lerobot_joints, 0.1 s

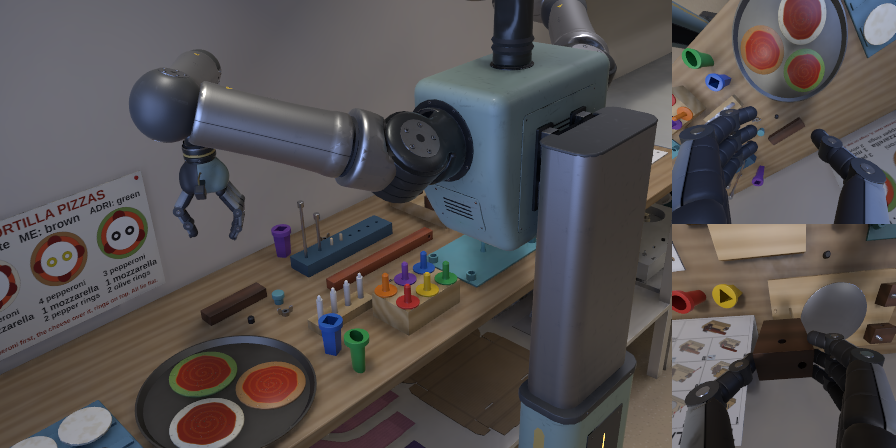R joints 109 55 -131 39 -73 29 -14, 570 -669 249, 14 2 -99, 0 100 2, 56, tips 0 -37 144, 23 34 146, 0 37 147, -23 36 147. L joints 133 57 -129 112 -80 20 9, 477 349 310, 0 -1 -100, 65 76 -1, 62, tips 0 41 144, 23 -39 146, 0 -39 147, -23 -39 147. Torso joints 868. Base. Camera -626 945 949, 68 -56 -47, -66 -75 -8
{"right_j1.pos": 108.6, "right_j2.pos": 55.4, "right_j3.pos": -130.8, "right_j4.pos": 39.3, "right_j5.pos": -73.3, "right_j6.pos": 29.5, "right_j7.pos": -13.8, "right_grip.pos": 44, "right_thumb_x.pos": 0.0, "right_thumb_y.pos": -37.0, "right_thumb_z.pos": 144.4, "right_index_x.pos": 23.0, "right_index_y.pos": 34.3, "right_index_z.pos": 146.0, "right_middle_x.pos": 0.0, "right_middle_y.pos": 36.6, "right_middle_z.pos": 146.6, "right_ring_x.pos": -23.0, "right_ring_y.pos": 36.2, "right_ring_z.pos": 146.7, "left_j1.pos": 132.8, "left_j2.pos": 57.3, "left_j3.pos": -128.9, "left_j4.pos": 112.2, "left_j5.pos": -80.1, "left_j6.pos": 19.8, "left_j7.pos": 8.8, "left_grip.pos": 49, "left_thumb_x.pos": 0.0, "left_thumb_y.pos": 40.9, "left_thumb_z.pos": 144.5, "left_index_x.pos": 23.0, "left_index_y.pos": -38.7, "left_index_z.pos": 146.3, "left_middle_x.pos": 0.0, "left_middle_y.pos": -38.8, "left_middle_z.pos": 146.6, "left_ring_x.pos": -23.0, "left_ring_y.pos": -38.6, "left_ring_z.pos": 146.7, "t1.pos": 868.1, "forward.pos": 0.0, "left.pos": 0.0, "turn_left.pos": 0.0}

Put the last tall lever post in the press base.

{"right_j1.pos": 107.2, "right_j2.pos": 54.4, "right_j3.pos": -131.2, "right_j4.pos": 37.8, "right_j5.pos": -73.0, "right_j6.pos": 30.8, "right_j7.pos": -14.5, "right_grip.pos": 33, "right_thumb_x.pos": 0.0, "right_thumb_y.pos": -9.4, "right_thumb_z.pos": 136.5, "right_index_x.pos": 23.0, "right_index_y.pos": 20.1, "right_index_z.pos": 143.2, "right_middle_x.pos": 0.0, "right_middle_y.pos": 19.7, "right_middle_z.pos": 143.5, "right_ring_x.pos": -23.0, "right_ring_y.pos": 20.3, "right_ring_z.pos": 143.7, "left_j1.pos": 132.8, "left_j2.pos": 57.3, "left_j3.pos": -128.9, "left_j4.pos": 112.2, "left_j5.pos": -80.1, "left_j6.pos": 19.7, "left_j7.pos": 8.9, "left_grip.pos": 50, "left_thumb_x.pos": 0.0, "left_thumb_y.pos": 41.2, "left_thumb_z.pos": 144.5, "left_index_x.pos": 23.0, "left_index_y.pos": -38.5, "left_index_z.pos": 146.4, "left_middle_x.pos": 0.0, "left_middle_y.pos": -38.7, "left_middle_z.pos": 146.6, "left_ring_x.pos": -23.0, "left_ring_y.pos": -39.0, "left_ring_z.pos": 146.7, "t1.pos": 868.1, "forward.pos": 0.0, "left.pos": 0.0, "turn_left.pos": 0.0}
